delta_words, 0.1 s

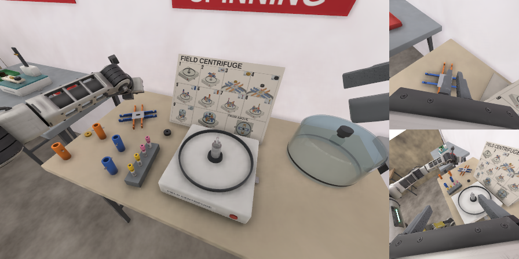R 181 86 153, -72 54 44, 60 16 79, 110. L -257 332 581, -14 64 76, 98 0 19, 12. Base. Head -1 44. Camera 486, 0 69 73, 100 0 0

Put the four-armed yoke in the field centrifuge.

R away 1 L left 7 down 38 away 1 tipnear 2 ccw 1 open 40 B500500500 E500500
